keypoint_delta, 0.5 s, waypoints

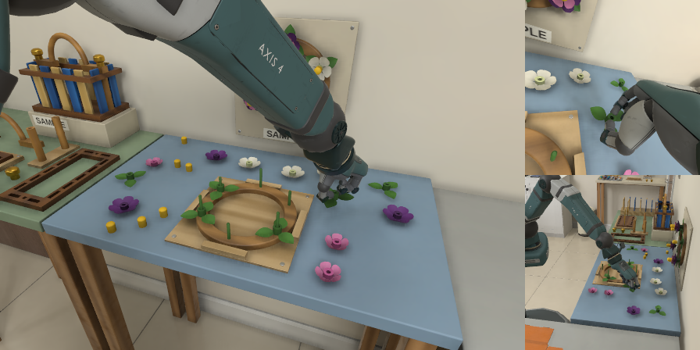R 147 372 521, -10 98 18, 87 0 50, 4, tips 17 33 106, 19 60 108, 7 43 67. Base. Camera 407, 1 52 85, 100 -2 0

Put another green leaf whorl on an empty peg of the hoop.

R431469500499501498490501497t500502499i500497499m500500500 B500500500
